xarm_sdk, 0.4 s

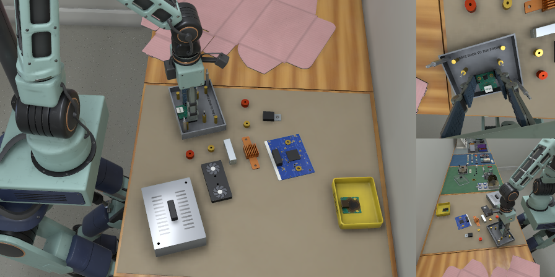R 309 168 34, 0 0 -100, 30 -95 0, 47. Base. Camera 417 -712 1176, -4 56 -82, 100 6 -1
arm.set_servo_cartesian([309.0, 168.1, 34.0, -180.0, -0.1, 17.7])
arm.set_gripper_position(291)
base.move(0.0, 0.0, 0.0)

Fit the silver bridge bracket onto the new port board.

arm.set_servo_cartesian([316.5, 160.9, 83.9, -180.0, -0.1, 17.7])
arm.set_gripper_position(439)
base.move(-0.1, 0.0, 0.0)
